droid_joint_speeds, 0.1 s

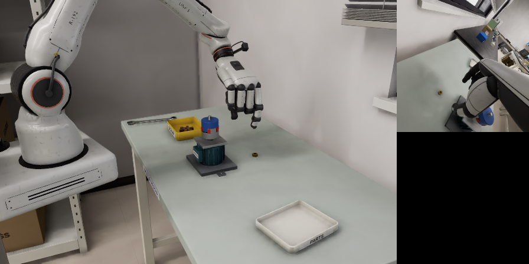R joints 2 27 100 -64 78 95, 603 -155 940, -3 -1 -100, -14 -99 1, 50, tips 22 19 177, 22 118 178, 9 62 106, -14 57 94, -30 55 84. Torso joints 526. Camera -153 -892 1314, 57 73 -37, 78 -62 -4

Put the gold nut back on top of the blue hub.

[0.06, 0.45, -0.16, -0.06, -0.45, 0.17, 0.73, 0.000, 0.035, -0.073, 0.000, -0.033, -0.070, 0.000, 0.000, 0.000, 0.000, 0.000, 0.000, 0.000, 0.000, 0.000, 0.000]
